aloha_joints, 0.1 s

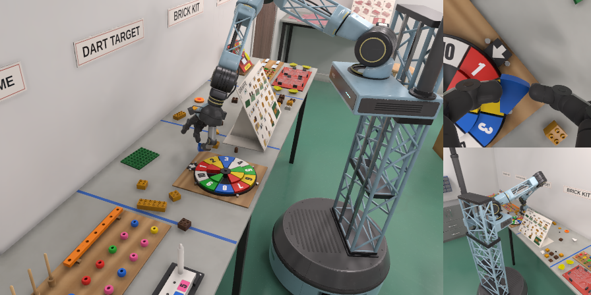R joints 31 68 55 113 80 -40 -30, 712 153 78, 27 12 -95, 44 -90 1, 31, tips 0 -30 158, 30 105 171, 0 24 160, -30 106 171. Torso joints 632. Base. Camera 674 1365 826, -3 -85 -53, -100 0 6
[0.533, 1.186, 0.959, 1.975, 1.396, -0.706, -0.522, 0.20, 0.000, -0.030, 0.158, 0.030, 0.105, 0.171, 0.000, 0.024, 0.160, -0.030, 0.106, 0.171, 0.632, 0.000, 0.000, 0.000]

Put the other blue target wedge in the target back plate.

[0.519, 1.196, 0.973, 1.975, 1.495, -0.637, -0.892, 0.10, 0.000, -0.027, 0.157, 0.030, 0.105, 0.170, 0.000, 0.020, 0.159, -0.030, 0.106, 0.170, 0.630, 0.000, 0.000, 0.000]
